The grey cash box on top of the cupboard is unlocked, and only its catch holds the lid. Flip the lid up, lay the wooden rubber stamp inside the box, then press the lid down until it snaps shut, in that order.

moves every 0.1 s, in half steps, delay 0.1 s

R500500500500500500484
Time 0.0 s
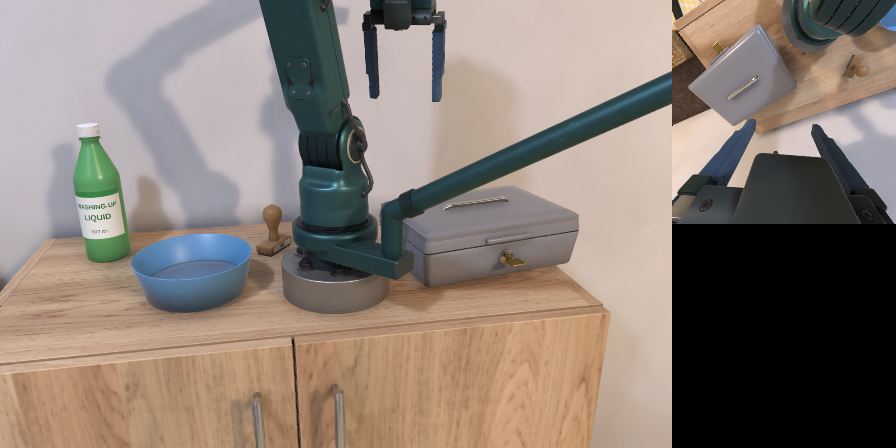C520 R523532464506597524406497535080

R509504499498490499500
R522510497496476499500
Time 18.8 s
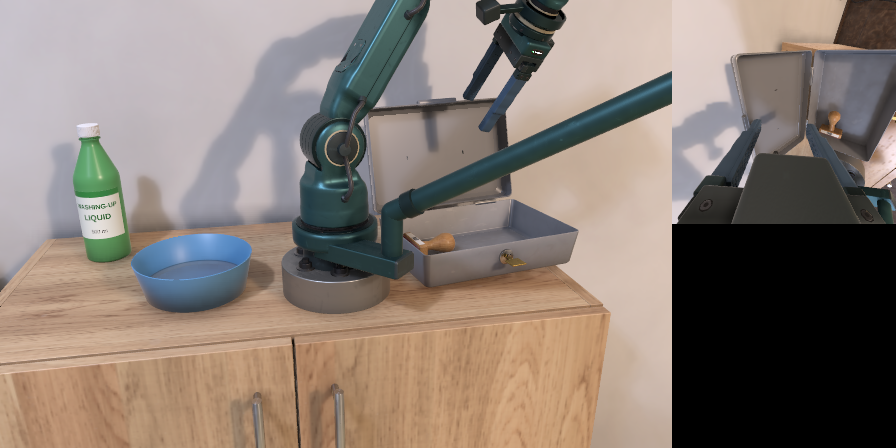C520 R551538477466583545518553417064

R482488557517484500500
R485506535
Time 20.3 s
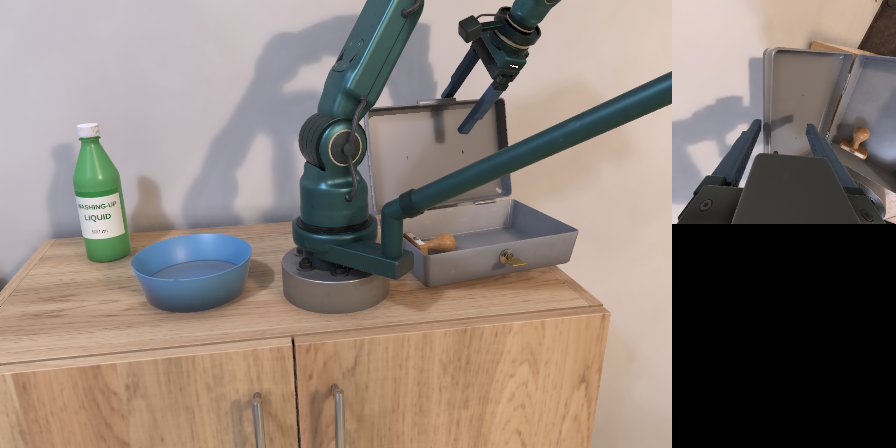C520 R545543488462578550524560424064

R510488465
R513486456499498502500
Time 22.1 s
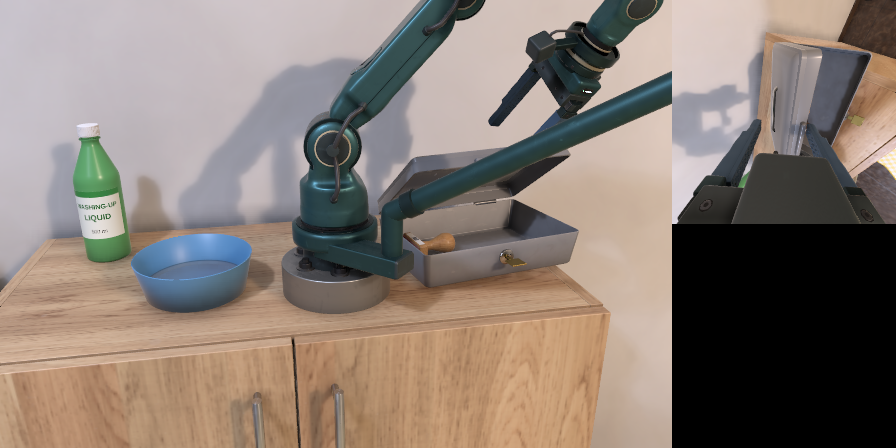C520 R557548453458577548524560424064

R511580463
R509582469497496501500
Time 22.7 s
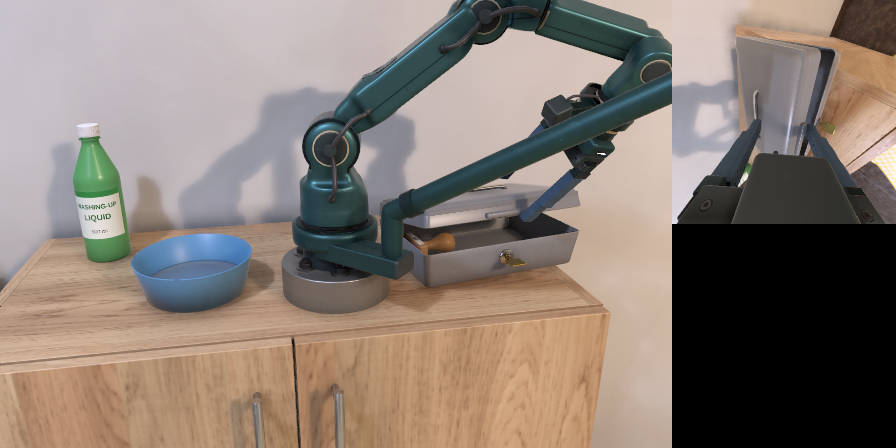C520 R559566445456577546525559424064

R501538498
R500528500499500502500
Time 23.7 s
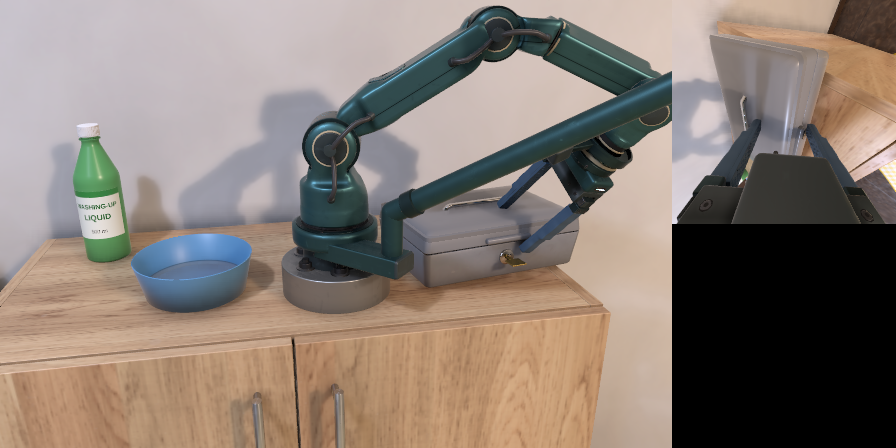C520 R559575444455577545524560423065

R519478483
R519452483
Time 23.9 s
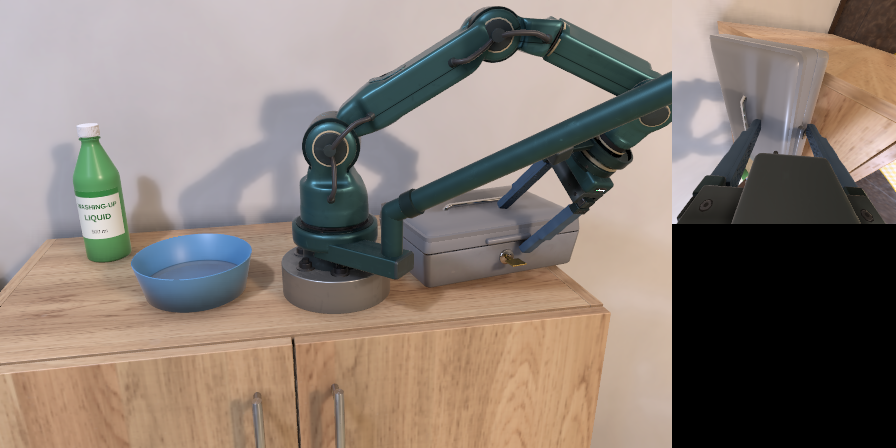C520 R560575444455577545524560424064

R510430491
R501424498
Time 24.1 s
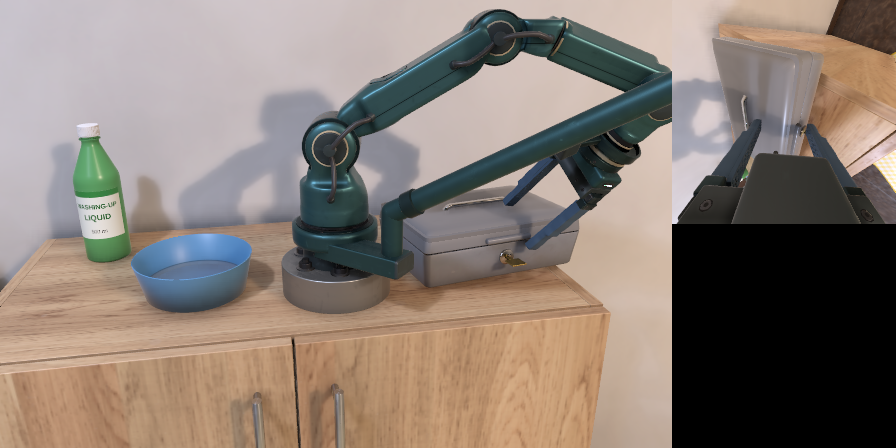C520 R561573443455577545524559423064

R497432503
R497452503
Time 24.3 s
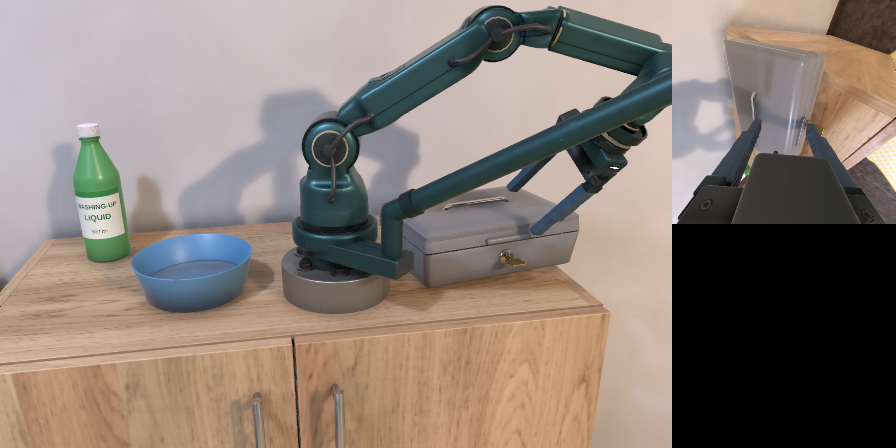C520 R562567442455577545525559423064

R497474503
hold
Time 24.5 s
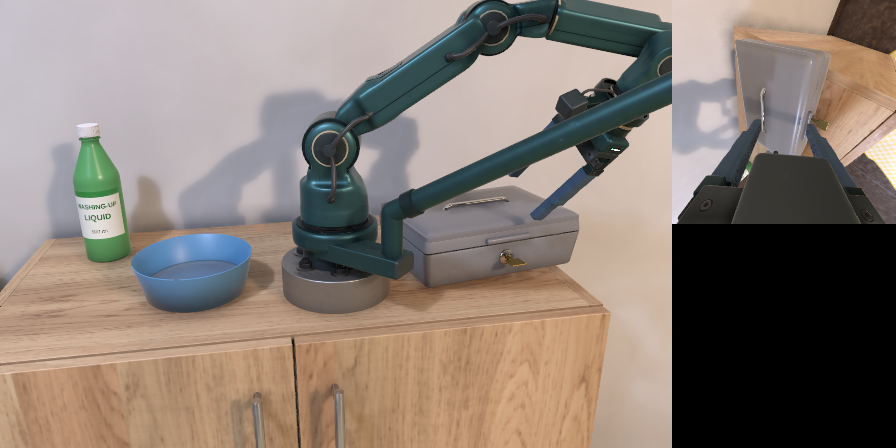C520 R561562442455577545525559423064

hold
hold
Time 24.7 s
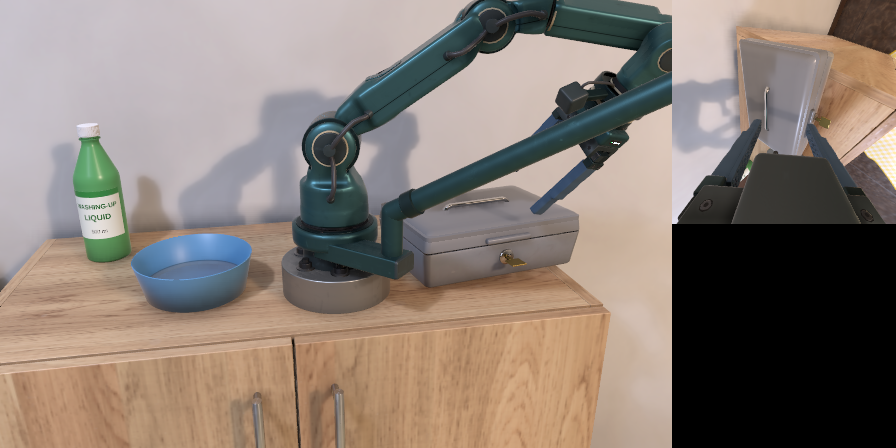C520 R561561443455577545525559423064

hold
hold
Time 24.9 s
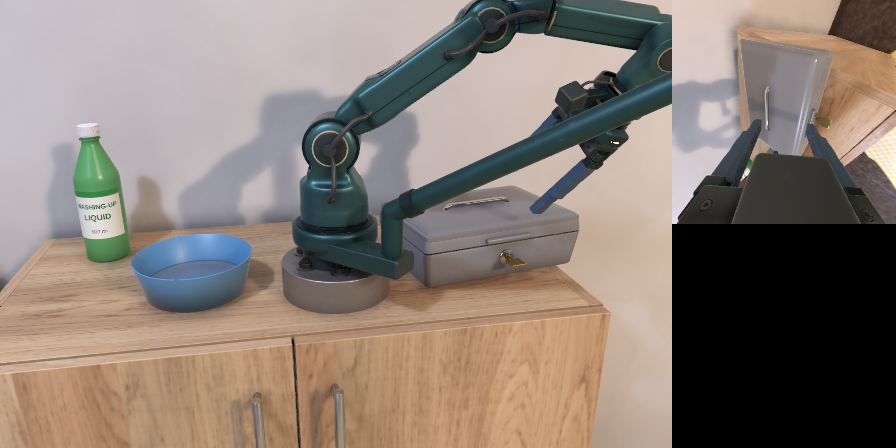C520 R561561443455577545525559423064

hold
hold
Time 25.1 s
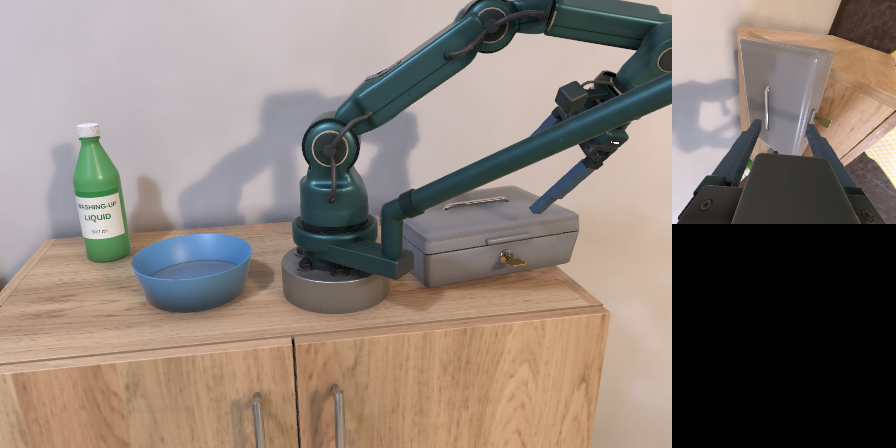C520 R561561443455577545525559423064

hold
hold
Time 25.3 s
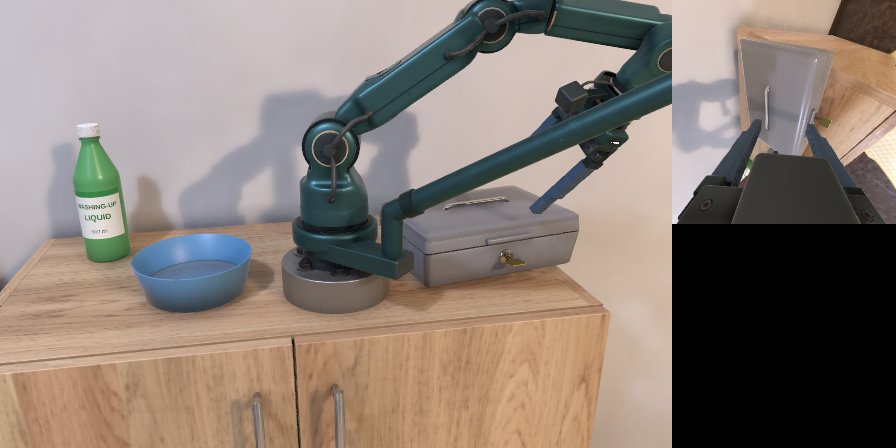C520 R561561443455577545525559423064

hold
hold
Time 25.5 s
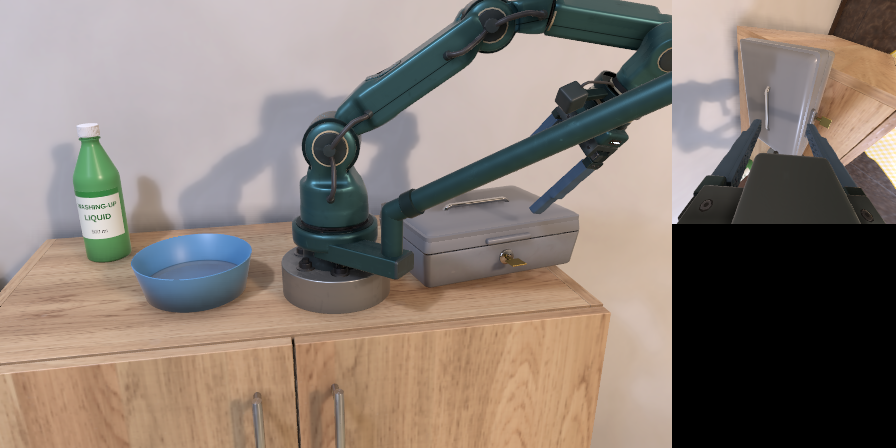C520 R561561443455577545525559423064

done
